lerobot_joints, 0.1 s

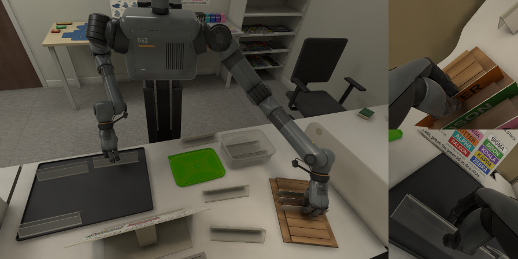R joints -57 25 -22 132 -9 -33 18, 249 -232 41, 1 1 -100, 99 13 1, 19, tips 17 30 123, 25 65 124, 6 65 124, -13 40 65. L joints 20 43 -2 55 63 -49 -38, 589 543 44, 1 1 -100, -98 20 -1, 0, tips 17 -40 123, 24 -52 124, 6 -53 124, -13 -52 122. Torso joints 728. Base. Camera 915 -9 814, -72 15 -68, 14 99 7
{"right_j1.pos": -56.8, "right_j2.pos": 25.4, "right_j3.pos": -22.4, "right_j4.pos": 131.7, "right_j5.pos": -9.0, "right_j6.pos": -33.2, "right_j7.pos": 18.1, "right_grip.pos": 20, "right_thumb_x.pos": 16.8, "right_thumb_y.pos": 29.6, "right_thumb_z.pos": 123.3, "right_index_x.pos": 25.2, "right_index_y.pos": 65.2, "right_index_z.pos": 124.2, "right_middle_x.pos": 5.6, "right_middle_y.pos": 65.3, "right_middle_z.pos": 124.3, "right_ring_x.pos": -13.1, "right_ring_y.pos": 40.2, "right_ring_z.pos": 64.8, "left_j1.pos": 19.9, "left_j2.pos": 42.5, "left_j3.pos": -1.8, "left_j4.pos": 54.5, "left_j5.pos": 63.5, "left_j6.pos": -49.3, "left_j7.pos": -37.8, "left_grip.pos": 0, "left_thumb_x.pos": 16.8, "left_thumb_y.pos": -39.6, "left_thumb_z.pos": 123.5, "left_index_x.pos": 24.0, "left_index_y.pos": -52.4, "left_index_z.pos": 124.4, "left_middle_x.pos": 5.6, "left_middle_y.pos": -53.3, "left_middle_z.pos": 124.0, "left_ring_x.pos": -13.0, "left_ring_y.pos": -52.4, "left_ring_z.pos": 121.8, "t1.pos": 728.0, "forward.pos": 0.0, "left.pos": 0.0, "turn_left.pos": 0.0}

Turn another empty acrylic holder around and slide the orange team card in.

{"right_j1.pos": -52.3, "right_j2.pos": 24.8, "right_j3.pos": -23.0, "right_j4.pos": 130.7, "right_j5.pos": -8.3, "right_j6.pos": -36.7, "right_j7.pos": 18.4, "right_grip.pos": 4, "right_thumb_x.pos": 17.6, "right_thumb_y.pos": 35.0, "right_thumb_z.pos": 122.0, "right_index_x.pos": 25.2, "right_index_y.pos": 62.1, "right_index_z.pos": 123.4, "right_middle_x.pos": 5.6, "right_middle_y.pos": 61.9, "right_middle_z.pos": 123.6, "right_ring_x.pos": -13.1, "right_ring_y.pos": 40.2, "right_ring_z.pos": 61.8, "left_j1.pos": 18.6, "left_j2.pos": 43.5, "left_j3.pos": -1.3, "left_j4.pos": 58.3, "left_j5.pos": 62.5, "left_j6.pos": -50.8, "left_j7.pos": -34.9, "left_grip.pos": 0, "left_thumb_x.pos": 18.7, "left_thumb_y.pos": -51.9, "left_thumb_z.pos": 119.4, "left_index_x.pos": 23.9, "left_index_y.pos": -47.1, "left_index_z.pos": 122.4, "left_middle_x.pos": 5.6, "left_middle_y.pos": -51.6, "left_middle_z.pos": 123.2, "left_ring_x.pos": -13.2, "left_ring_y.pos": -48.8, "left_ring_z.pos": 119.9, "t1.pos": 728.0, "forward.pos": 0.0, "left.pos": 0.0, "turn_left.pos": 0.0}
